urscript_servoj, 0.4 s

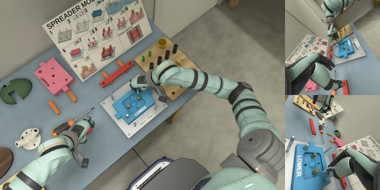R joints 30 44 -24 115 76 -86 31, 468 -166 87, 3 3 -100, 76 64 4, 0, tips 12 32 104, 14 46 106, 6 37 56. L joints 82 63 -82 118 87 -48 34, 437 86 145, 0 0 -100, -52 85 0, 42, tips 13 -12 105, 18 -67 106, 3 -67 105. Torso joints 296. Base. Camera 194 33 959, 27 -22 -94, -64 -77 0
servoj([0.5223, 0.7609, -0.4218, 2.0041, 1.3214, -1.4991, 0.5420]) # right
rq_move(255) # right
set_thumb([0.012, 0.032, 0.104]) # right
set_index([0.014, 0.046, 0.106]) # right
set_middle([0.006, 0.037, 0.056]) # right
servoj([1.4376, 1.1027, -1.4351, 2.0673, 1.5242, -0.8419, 0.5864]) # left
rq_move(121) # left
set_thumb([0.013, -0.012, 0.105]) # left
set_index([0.018, -0.067, 0.106]) # left
set_middle([0.003, -0.067, 0.105]) # left
set_torso([0.296])
set_base([0.000, 0.000, 0.0000])

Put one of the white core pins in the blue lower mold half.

servoj([0.5526, 0.6573, -0.4974, 1.9324, 1.2052, -1.4665, 0.5473]) # right
rq_move(254) # right
set_thumb([0.014, 0.038, 0.102]) # right
set_index([0.015, 0.039, 0.103]) # right
servoj([1.4366, 1.1022, -1.4354, 2.0677, 1.5222, -0.8411, 0.5875]) # left
rq_move(119) # left
set_index([0.018, -0.067, 0.105]) # left
set_base([0.000, 0.000, 0.0004])
